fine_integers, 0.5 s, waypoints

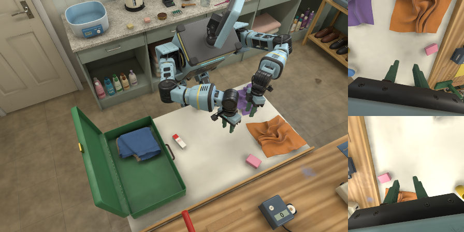R 618 -166 203, 13 4 -99, -96 -25 -14, 37. L 583 -8 203, 18 -23 -96, 95 -22 24, 37. Base. Camera 1114 -671 1240, -54 23 -81, 42 91 -3
61842,-16621,20291,-23936,18553,-1215,3661,58323,-841,20328,22496,17413,105,3741,0,0,0

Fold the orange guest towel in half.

61457,-15649,20171,-23988,19085,-833,4061,58071,2844,20072,25536,13957,30,3936,5,-8,-1
